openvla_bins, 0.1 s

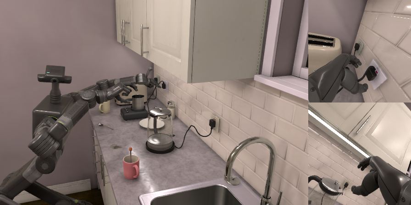R -117 -38 1433, 80 38 46, 47 -87 -11, 60, tips 15 9 124, 24 84 126, 6 84 125, -10 40 66, -22 39 60. L 32 -137 2212, 78 44 45, 31 35 -88, 62, tips 15 -8 124, 24 -86 125, 6 -85 126, -10 -40 64, -21 -39 58. Base. Camera 800, 0 -94 -33

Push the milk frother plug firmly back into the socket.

128 128 128 128 128 128 161 128 128 128 128 128 128 128 128 128 128 128 128 128 128 128 124 129 127 128 128 128 166 128 128 128 128 128 128 128 128 128 128 128 128 128 128 128 128 128 128
